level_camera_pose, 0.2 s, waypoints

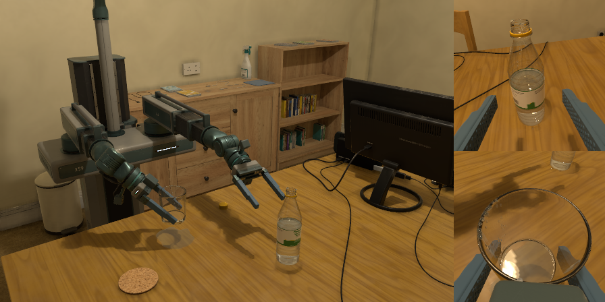R -157 587 1033, 75 65 -9, -11 -1 -99, 73. L 110 524 989, 48 39 -78, -85 0 -52, 80. Camera 671, 0 36 93, 100 1 0
R461647508575565491489499401073 L528631497548539422415500448080

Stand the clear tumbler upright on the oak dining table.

R461653508577564491489499401063 L528637497549537421415500448080
